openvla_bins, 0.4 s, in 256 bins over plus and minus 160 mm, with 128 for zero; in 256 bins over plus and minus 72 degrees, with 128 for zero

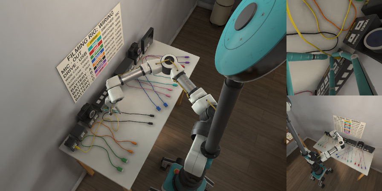R -253 89 1499, -34 32 88, -79 -61 -8, 20, tips 0 -29 167, 6 -8 197, -7 -7 197. Base. Camera 1367, 0 -53 -85

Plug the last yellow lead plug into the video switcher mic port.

141 136 127 128 128 128 35 128 128 128 128 128 128 128 128 128 128 128 128
